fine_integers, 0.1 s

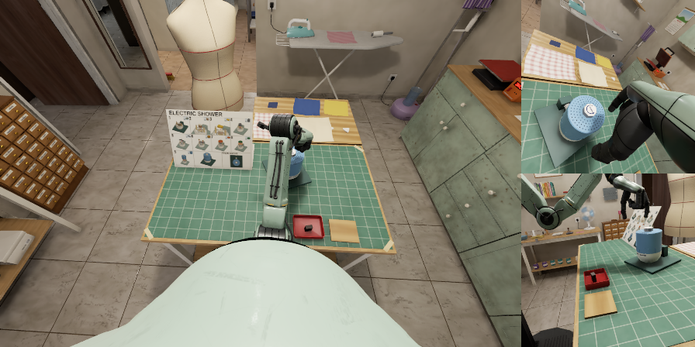R 670 -106 1113, 0 -1 -100, 77 -63 0, 53, tips 19 7 149, 20 106 150, 8 52 90, -13 48 80. Camera 103 3 1750, 58 3 -81, 5 -100 0
66984,-10574,111298,28355,13424,-62,5341,1947,656,14861,1983,10574,14953,819,5241,8972,-1329,4850,7970

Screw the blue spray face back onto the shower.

65599,-10669,111688,27284,15568,-23,5278,1996,667,14838,1987,10580,14950,820,5242,8984,-1328,4827,7929
